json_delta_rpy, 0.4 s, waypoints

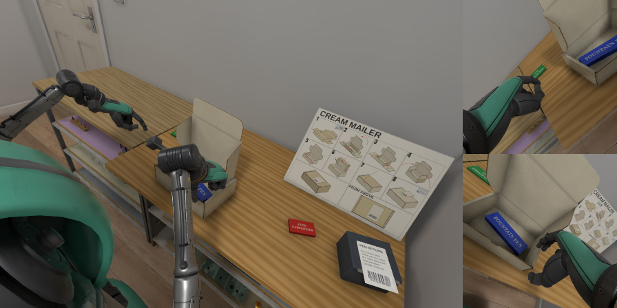R 425 -96 876, 2 0 -100, 100 3 2, 58, tips 15 10 124, 24 83 125, 6 83 125, -10 40 66, -21 39 60. L 423 268 887, 5 0 -100, -99 15 -5, 0, tips 33 -78 94, 28 -110 122, 5 -40 64, -10 -37 59, -22 -37 55. Base. Camera 96 -361 1354, 67 41 -62, 60 -79 14

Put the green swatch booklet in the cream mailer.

{"right": {"position": {"x": 27.7, "y": -92.7, "z": 4.0}, "rotation": {"roll": -0.2, "pitch": -1.6, "yaw": 20.4}, "thumb": {"thumb_x": 0.0, "thumb_y": -0.2, "thumb_z": 0.0}, "index": {"index_x": 0.0, "index_y": 0.2, "index_z": 0.0}, "middle": {"middle_x": 0.0, "middle_y": 0.1, "middle_z": 0.0}, "ring": {"ring_x": 0.0, "ring_y": 0.1, "ring_z": 0.0}, "little": {"little_x": 0.2, "little_y": -0.1, "little_z": 0.1}}, "left": {"position": {"x": -0.1, "y": 0.2, "z": 0.1}, "rotation": {"roll": 0.1, "pitch": 0.0, "yaw": 0.0}, "thumb": {"thumb_x": 0.0, "thumb_y": -0.3, "thumb_z": 0.5}, "index": {"index_x": -0.2, "index_y": -0.4, "index_z": -0.8}, "middle": {"middle_x": 0.1, "middle_y": 0.4, "middle_z": 0.8}, "ring": {"ring_x": -0.1, "ring_y": -0.1, "ring_z": -0.1}, "little": {"little_x": 0.1, "little_y": 0.0, "little_z": 0.0}}, "base": {"forward": -0.1, "left": 0.0, "turn_left": 0.0}}
